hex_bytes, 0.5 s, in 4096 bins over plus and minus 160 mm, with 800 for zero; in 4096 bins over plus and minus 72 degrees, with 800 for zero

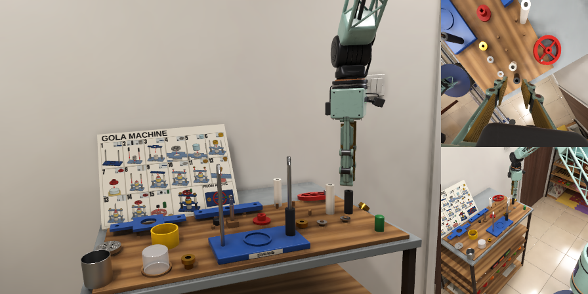R 345 262 901, -1 100 -2, 46 2 89, 44. Base. Camera 1270, -1 18 98, 100 6 0

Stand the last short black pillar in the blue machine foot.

7DD841832800800800C02800800800
